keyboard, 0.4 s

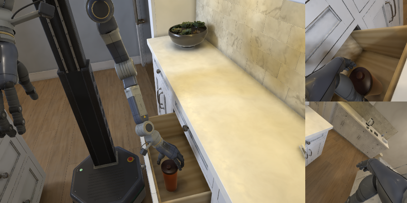R -287 244 345, 0 100 0, 19 0 -98, 96, tips 15 -12 123, 21 106 124, 4 106 125, -13 107 122, -28 104 102. L 4 868 663, 0 100 0, -95 0 32, 96, tips 15 9 124, 21 -102 125, 3 -103 125, -13 -104 122, -28 -102 104. Camera 1498, -5 58 81, 100 9 0

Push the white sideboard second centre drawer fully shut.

L> a3 r60 s2 q1 index 0 -3 -1
